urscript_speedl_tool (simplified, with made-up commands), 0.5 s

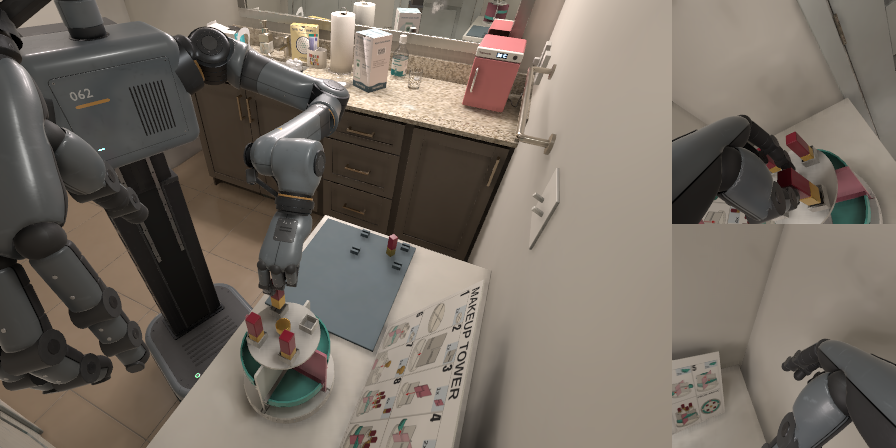R -141 191 153, 15 97 18, 24 14 -96, 96, tips 17 -13 122, 29 106 123, 6 107 125, -18 107 121. L -89 504 390, -2 100 -3, 18 4 98, 5, tips 16 -32 123, 25 -62 125, 6 -45 64, -13 -42 57. Camera 769, 2 68 74, 100 -3 0

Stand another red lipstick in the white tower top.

right: speedl(in_tool([0.000, 0.000, 0.000, 0.00, 0.00, 0.00]), a=5)
right: rq_move(0)
right: set_thumb([0.000, 0.000, 0.000])
right: set_index([0.000, 0.000, 0.000])
right: set_middle([0.000, 0.000, 0.000])
right: set_ring([0.000, 0.000, 0.000])
left: speedl(in_tool([-0.002, 0.001, 0.038, 0.00, 0.00, 0.00]), a=5)
left: rq_move(255)
left: set_thumb([0.000, 0.000, 0.000])
left: set_index([0.000, 0.000, 0.000])
left: set_middle([0.000, 0.000, 0.000])
left: set_ring([0.000, 0.000, 0.000])
